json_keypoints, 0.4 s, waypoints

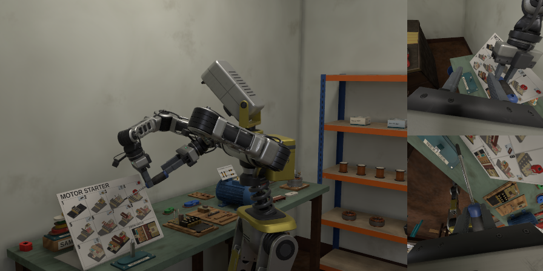R 426 -123 277, -39 -3 -92, 6 -100 0, 26. L 379 -21 355, 86 0 -51, -1 -100 -1, 56. Base. Camera 783 1559 717, -33 -93 -14, -94 33 0
{"right": {"points": [473.1, -120.3, 387.3, 424.5, -100.2, 276.9, 427.5, -146.6, 276.9]}, "left": {"points": [276.0, -20.6, 416.2, 378.8, -58.7, 354.4, 379.3, 17.2, 354.9]}, "base": [0.0, 0.0, 0.000]}

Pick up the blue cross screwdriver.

{"right": {"points": [519.7, -74.6, 372.8, 468.1, -63.5, 264.6, 467.9, -83.5, 264.4]}, "left": {"points": [257.8, -67.9, 380.9, 361.4, -106.4, 320.7, 361.8, -30.4, 320.6]}, "base": [-0.1, 0.0, 0.000]}
